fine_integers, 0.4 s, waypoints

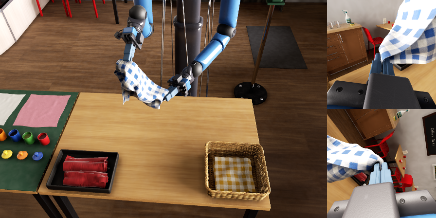R 542 -171 472, 91 -1 -41, 39 -23 89, 5. L 545 -16 284, 88 -47 -6, -47 -85 -25, 6. Base. Camera 1448 169 1156, -68 -15 -72, -18 98 -3
54197,-17100,47212,17170,13490,11079,470,54466,-1592,28375,20350,-7871,20319,623,0,0,0

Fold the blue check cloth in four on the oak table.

54563,-19066,44212,18889,13275,12453,427,55083,557,32375,19948,-11157,21285,482,-34,73,4
